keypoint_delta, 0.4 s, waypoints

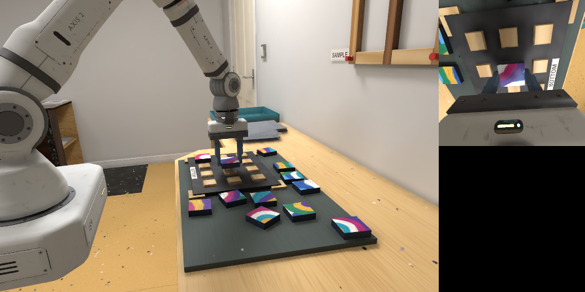R 13 291 829, 0 100 0, -99 0 -15, 53. Base. Camera 1156, -2 28 96, 100 6 0

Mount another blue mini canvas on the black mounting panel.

R500521499492500498507500501 B500500500
